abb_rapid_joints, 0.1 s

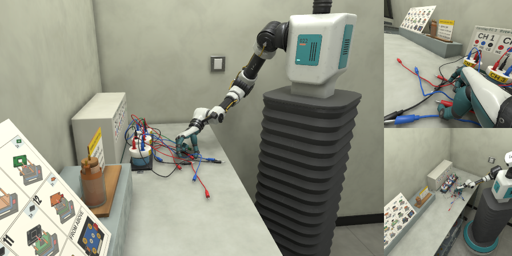R joints -30 37 109 36 -14 27, 369 -330 22, 38 41 -83, 92 -22 31, 43, tips 17 7 119, 15 87 121, 6 43 74, -10 40 66, -22 39 60. Torso joints 452. Base. Camera 1129 409 512, -69 -65 -33, -68 73 0
MoveAbsJ [-30.0,36.5,109.0,35.8,-14.5,27.3], vmax, fine, tool0;
g_MoveTo 42.6;
Set_thumb [16.7,7.4,119.3];
Set_index [14.7,86.6,120.6];
Set_middle [6.0,43.3,74.3];
Set_ring [-10.0,40.5,65.8];
Set_little [-21.6,38.7,59.6];
Set_torso [452.2];
Set_base [0.0,0.0,0.0];

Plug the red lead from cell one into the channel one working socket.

MoveAbsJ [-32.0,38.2,108.9,35.3,-12.0,29.0], vmax, fine, tool0;
g_MoveTo 43.3;
Set_thumb [15.0,6.9,119.0];
Set_middle [5.7,43.4,74.4];
Set_ring [-10.0,40.3,66.0];
Set_little [-21.4,38.6,59.6];
Set_base [0.1,0.1,0.0];
